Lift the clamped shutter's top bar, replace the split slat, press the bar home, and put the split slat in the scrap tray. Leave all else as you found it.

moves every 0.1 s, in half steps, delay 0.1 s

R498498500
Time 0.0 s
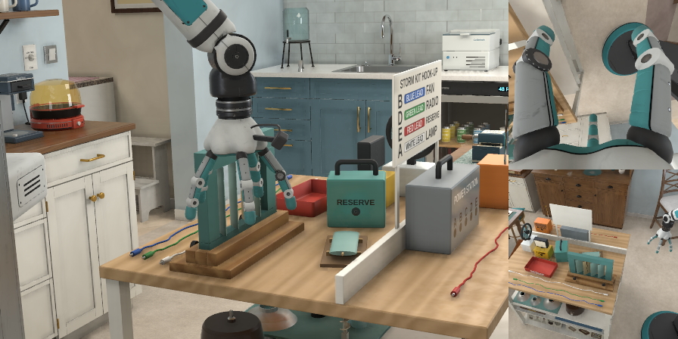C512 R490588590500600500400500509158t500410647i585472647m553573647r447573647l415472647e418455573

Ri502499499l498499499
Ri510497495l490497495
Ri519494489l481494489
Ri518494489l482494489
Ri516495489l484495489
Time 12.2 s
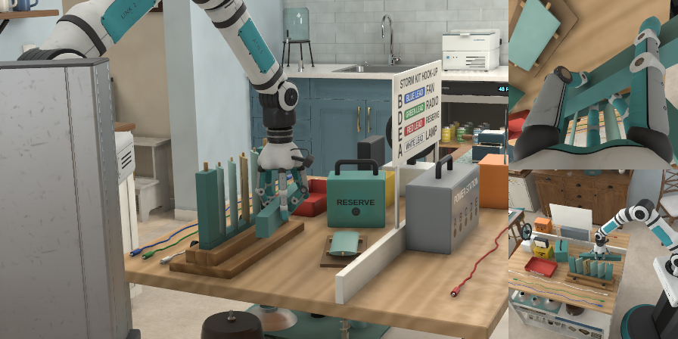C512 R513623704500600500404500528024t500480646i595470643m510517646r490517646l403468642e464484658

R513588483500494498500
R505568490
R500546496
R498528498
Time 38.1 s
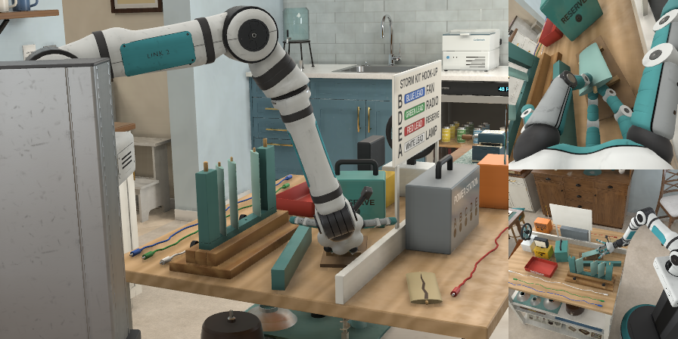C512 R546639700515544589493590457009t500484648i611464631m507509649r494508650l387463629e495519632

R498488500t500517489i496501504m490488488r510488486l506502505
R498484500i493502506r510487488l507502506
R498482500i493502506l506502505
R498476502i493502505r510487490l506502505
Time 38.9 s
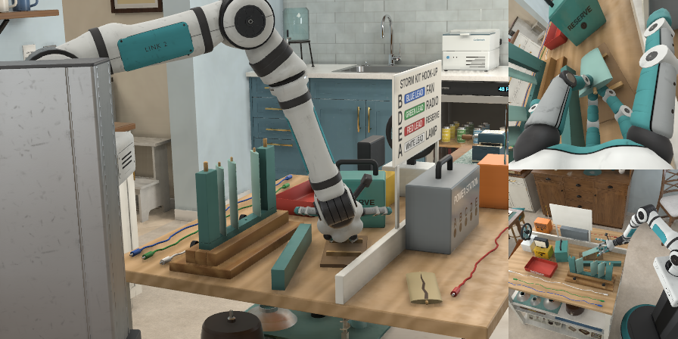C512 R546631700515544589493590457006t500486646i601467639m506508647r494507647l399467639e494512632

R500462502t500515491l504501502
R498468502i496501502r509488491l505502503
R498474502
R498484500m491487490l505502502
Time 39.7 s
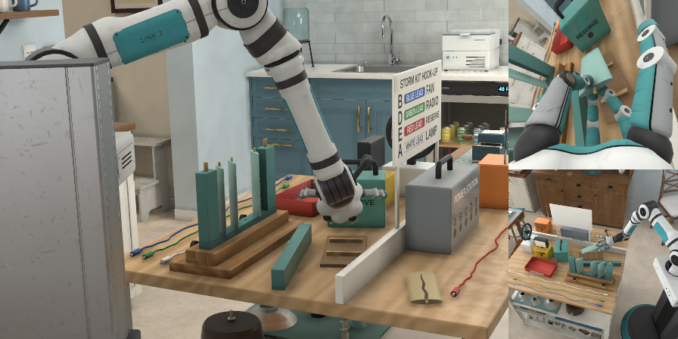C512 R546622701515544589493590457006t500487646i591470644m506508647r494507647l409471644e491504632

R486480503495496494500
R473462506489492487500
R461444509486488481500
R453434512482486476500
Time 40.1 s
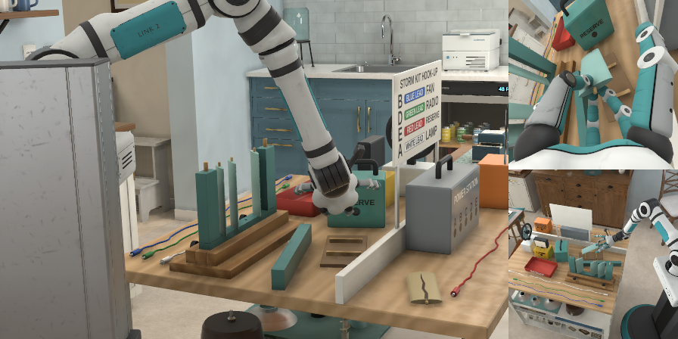C512 R542617702514548587501588452006t500486646i589471645m506508647r494507647l410471645e489499632

R449428514480482474500t500516490m490487490r509490492
R447426514478482474500
R447426514478480476500
R447426514480480476500
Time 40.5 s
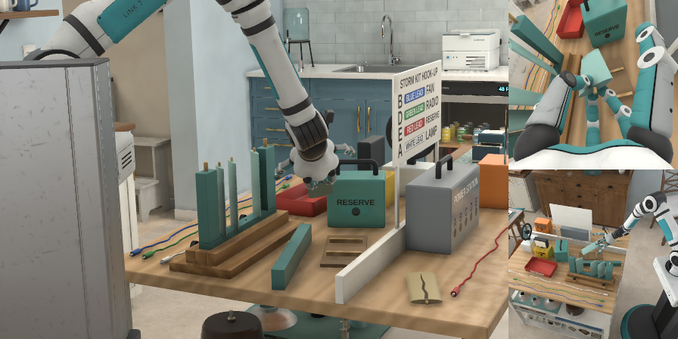C512 R531602705514558580524577440006t500487646i589471645m506508647r494507647l410471645e476480634

R449428514480478478500
R449428514480478478500
R449426514480478478500r508490493
R447426514480476480500
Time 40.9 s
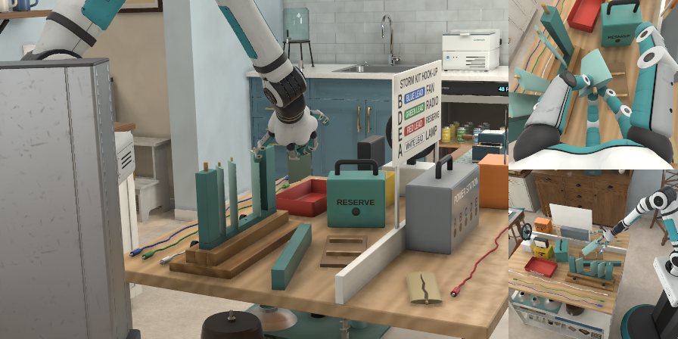C512 R519584708513569572549559435006t500487646i589471645m506508647r494507647l410471645e455462632

R449428514480476480500
R451432512480476480500
R455436512481478484500
R459440513483478487500
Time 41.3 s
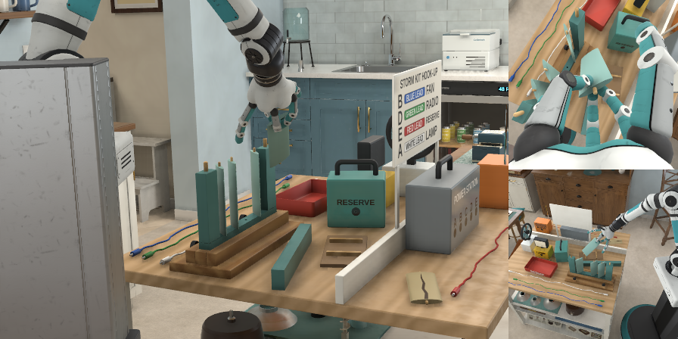C512 R510571711512576564565542437006t500487646i589471645m506508647r494507647l410471645e443455629

R459446515483478487500
R458454519483476487500
R458460527483474485500
R459468533481472484500t499517490r508491494
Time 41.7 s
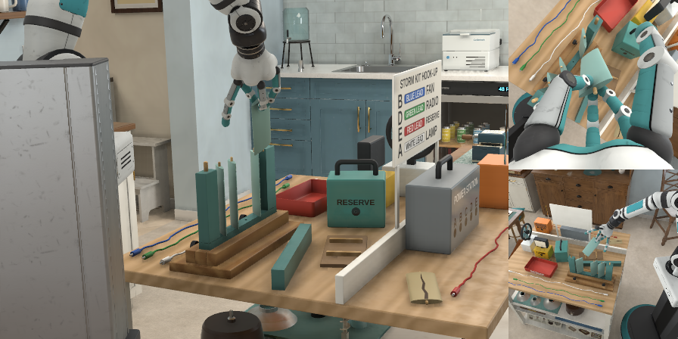C512 R499560716510583554581525447006t500487646i589471645m506508647r494507647l410471645e431450625

R459480537481472486500
R460490543481472486500
R466500547481470486500
R470508552481470488500
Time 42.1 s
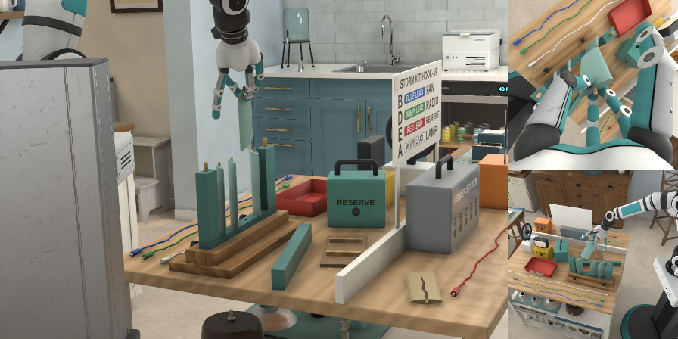C512 R492557724509589545591510461006t500487646i589471645m506508647r494508648l410471645e429451627

R476520554483470491500
R479528559483468491500
R485536561483468491500
R489540563483470491500
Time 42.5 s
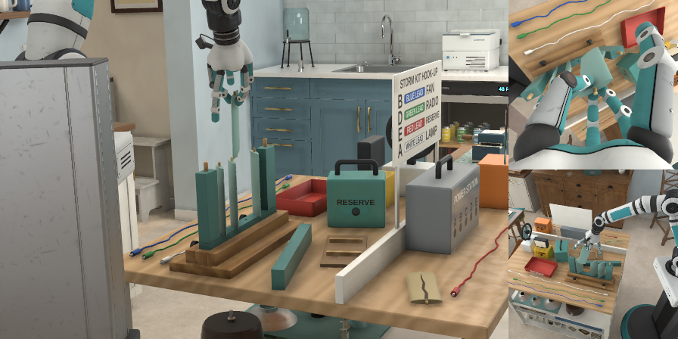C512 R486564738507594532599498486006t500487646i589471645m506508647r494508648l410471645e434456642

R491542563483470493500t499516489m490485489
R489544563482468495500
R489544563482468495500
R491544565482468495500
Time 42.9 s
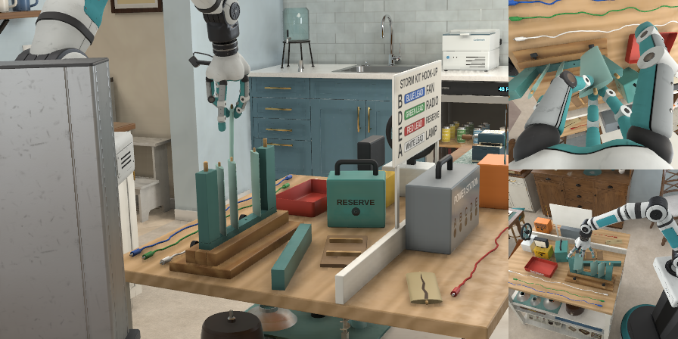C512 R484573750505598521599493507006t500487645i589471645m506508647r494508648l410471645e437464654

R491542563482468497500
R492542553484470497500
R503532510490478497500
R515520463494488500500
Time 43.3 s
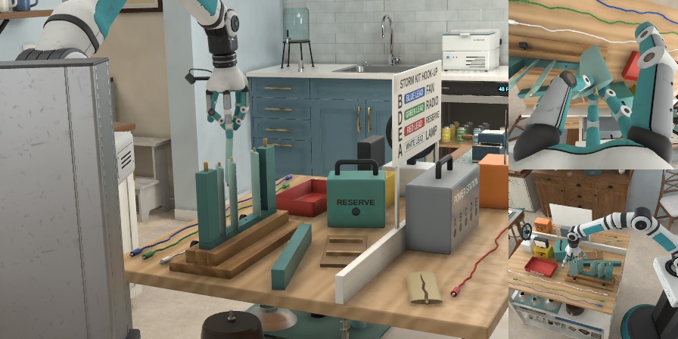C512 R483583762505599509595493531006t500487645i589471645m506508647r494508648l411471645e441479670

R524508430
R524506422500498500500
R522506422
R520510429t499516490m489485488r508492494
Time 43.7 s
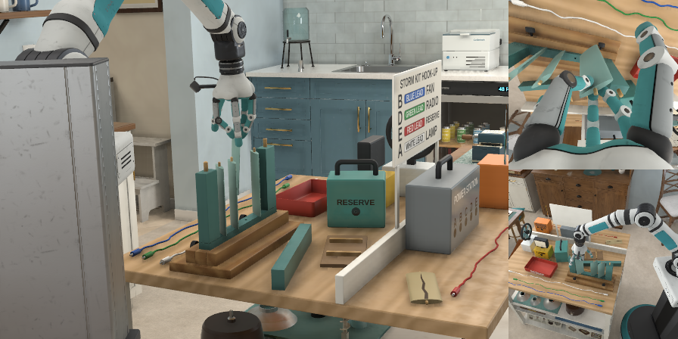C512 R487585748504600508593493535006t500487645i589471645m506508647r494508648l411471645e442475665

R516514447t499516490
R511518465t499516490
R506520478t499516490
R503522484t499516490
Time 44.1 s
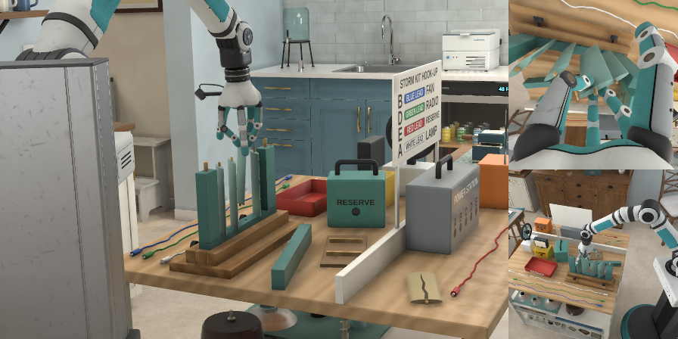C512 R491589738504600508594493535006t500488645i589471645m506508647r494508648l411471645e443471660

R503522486t499516490
R503520488t499516490
R501512492t499516490
Rt498516490
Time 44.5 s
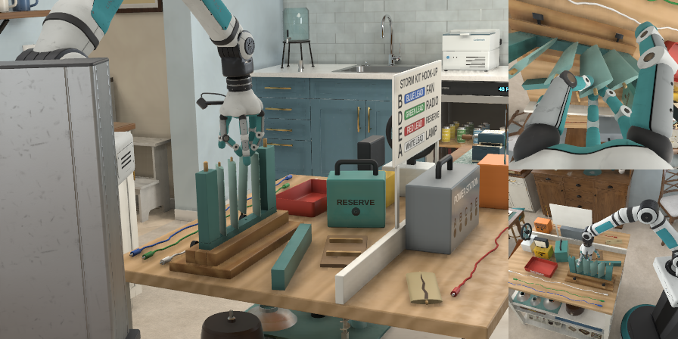C512 R492594736504600508594493535006t500488645i589471645m506508647r494508648l411471645e445472660

Rt498516490
Rt498516490
Rt498516490
Rt498516490
Rt498516490
Rt498516490m489484487
Rt498516490
Rt498516490
R498498498500500498500t498516490
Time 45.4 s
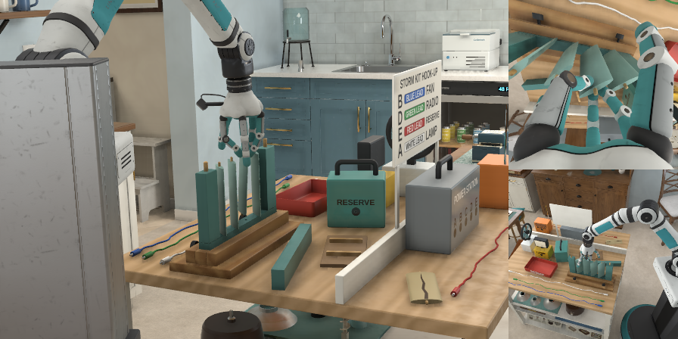C512 R491594736504600508594493535006t500488645i589471645m506508647r494508648l411471645e445472661

R496500498501502492500t498516490
R494502500501502486500t498516489
R496504498501502488500t498516490
R498506498t498516490
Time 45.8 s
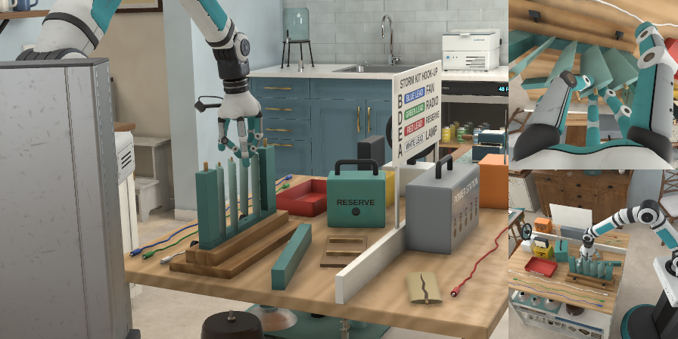C512 R491595736510599508593488534006t500488645i589471645m506508647r494508648l411471645e443471661

R500506498t498516490
R500506498t498516490
R500504498t498516490
R500504498t498516490
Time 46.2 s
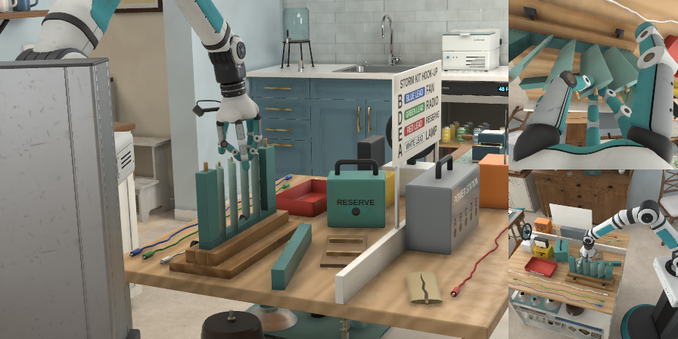C512 R491596736512599508593486533006t500488645i589471645m506508647r494508648l411471645e443472661

R498506498t498516490
R498506498t498516490
R500506498t498516490
R500508496t498516490
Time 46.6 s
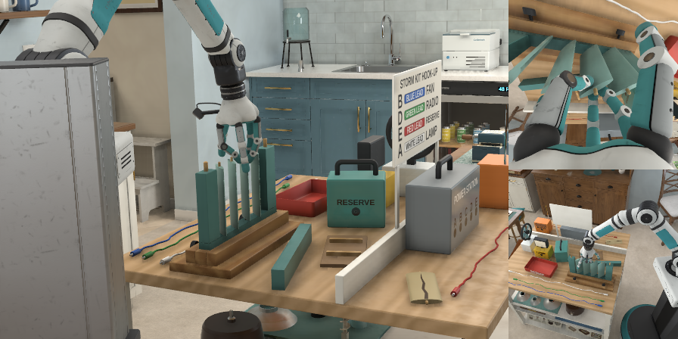C512 R491598736512599508593486533006t500488645i589471645m506508647r494508648l411471645e443472662

R500506496t498516490
R500502498t498516490
Rt498516490
R498502498t498516490
Rt498516490
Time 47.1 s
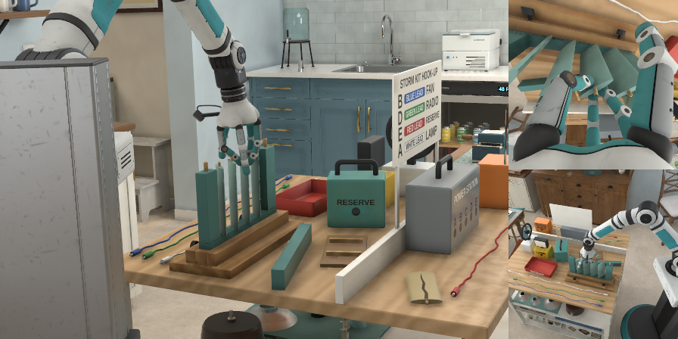C512 R491599736512599508593486533006t500488645i589471645m506508647r494508648l411471645e444473662

Rt498516490m488484487
R500498498t498516490
Rt498516490
Rt498516490
Rt498516490
Rt498514492m490486489r507493495
Rt499506497m496494496r503497498
Rt500499500m500501500r500501500
hold
Rm500500499r499500500
Rt500499499m500500499r500500499
Rt500498499m501501499r499501499
Rt500495500m502503500r498503500
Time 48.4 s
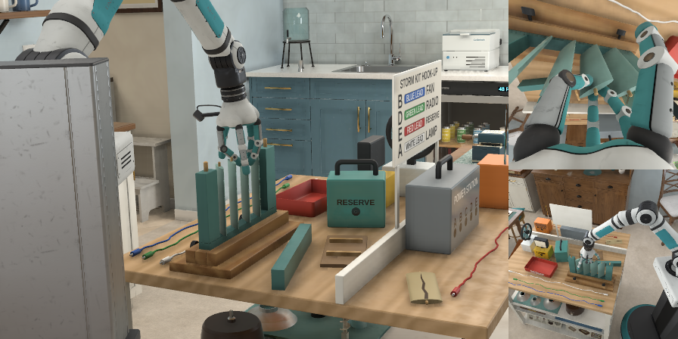C512 R491599736512599508593486533011t500485645i589471645m507511647r492510648l411471645e444473662

Rr498503500
Rt500498501i509497495m503503500r498503500l491497495
Ri516495491r498503499l487495492
R500488498i516495490l487495492
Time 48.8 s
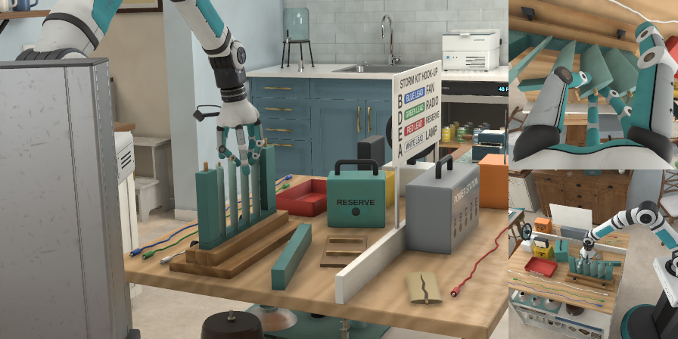C512 R491599736512599508593486533018t500481646i591470644m509513647r490512648l409471644e444473662

R500476498t500501501i514496490l488496492
R498464498i509497493r500501499l491497493
R498456496i506498495l492498494
R498456498i503499497l494498495
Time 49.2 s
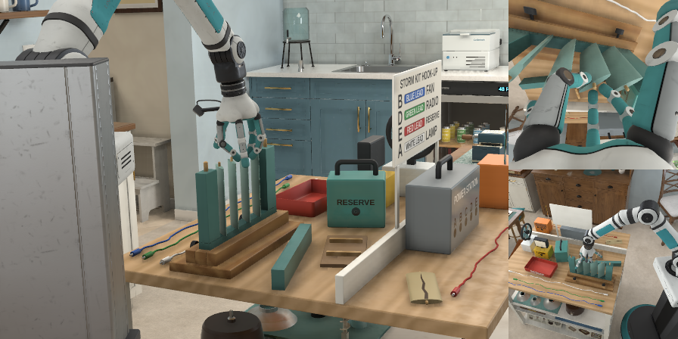C512 R491595736512599508593486533020t500482647i609465632m510514647r489514647l393465634e443471660

R500462498
R500476500i503499497
R500490498i502499498
hold
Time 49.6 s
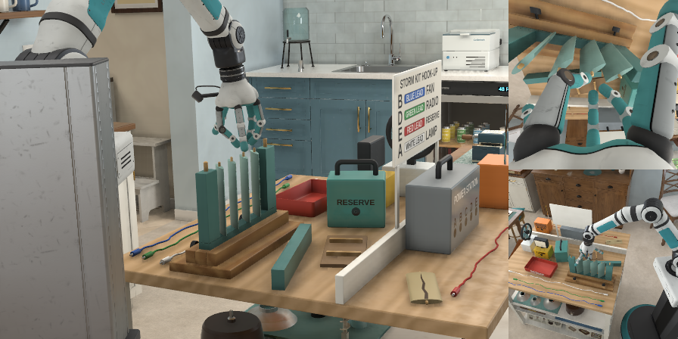C512 R491587736512599508593486533020t500482647i609465632m510514647r490514646l388464630e441468658

Ri503499497
hold
hold
Ri503499497
hold
R500498496
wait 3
R502498496498492500500t500497500m502502500r499502500
